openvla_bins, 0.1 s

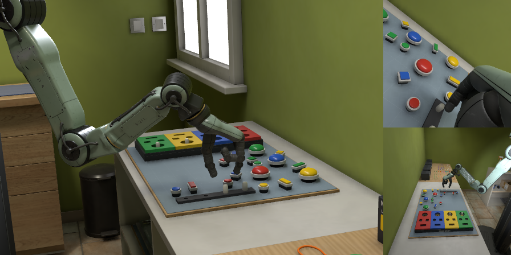R 89 111 1590, 6 97 24, 96 -12 24, 27, tips 19 24 149, 20 88 150, 8 52 90, -14 48 79. Base. Camera 572, -5 -97 -24

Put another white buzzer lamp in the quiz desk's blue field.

128 130 128 128 128 127 55 128 130 128 128 126 128 128 128 128 128 128 128 128 128 128
